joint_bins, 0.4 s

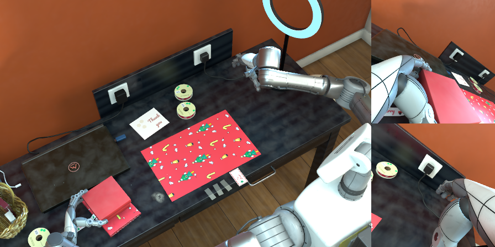R joints 58 37 -45 100 36 -91 60, 739 -146 148, 0 0 -100, 100 -5 0, 104, tips 7 -26 126, 25 128 124, 6 128 125, -11 129 121. L joints 18 62 7 51 128 -78 -7, 581 601 67, 11 -94 -32, -99 -12 0, 104, tips 8 15 129, 26 -122 128, 7 -122 128, -10 -120 128. Torso joints 613. Camera -292 665 1639, 52 -27 -81, -51 -86 -4

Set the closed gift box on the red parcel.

128 128 128 128 128 128 128 255 128 128 128 128 128 128 128 128 128 128 128 128 124 127 128 133 128 131 128 255 128 128 128 128 128 128 128 128 128 128 128 128 128
